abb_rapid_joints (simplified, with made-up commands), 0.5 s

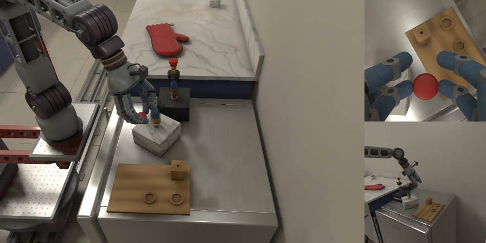R joints 33 -3 102 2 55 85, 748 -266 235, 39 -22 -90, -47 -88 0, 25, tips 19 -21 146, 18 20 147, -18 22 147, -18 -22 147. Torso joints 222. Base. Camera 872 -805 746, -3 71 -70, 100 4 0
MoveAbsJ [32.7,-3.4,102.4,2.1,54.7,84.7], v10, fine, tool0;
g_MoveTo 25.4;
Set_thumb [18.7,-21.0,146.5];
Set_index [18.4,20.4,146.7];
Set_middle [-18.4,21.8,146.9];
Set_ring [-18.4,-21.7,147.0];
Set_torso [221.8];
Set_base [0.0,0.0,0.0];

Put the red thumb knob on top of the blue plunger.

MoveAbsJ [22.9,-8.2,102.0,1.5,59.9,86.2], v200, fine, tool0;
g_MoveTo 25.9;
Set_thumb [18.7,-20.5,146.4];
Set_index [18.4,20.8,146.8];
Set_middle [-18.4,16.8,144.9];
Set_ring [-18.4,-17.7,145.0];
Set_base [0.0,0.2,0.0];
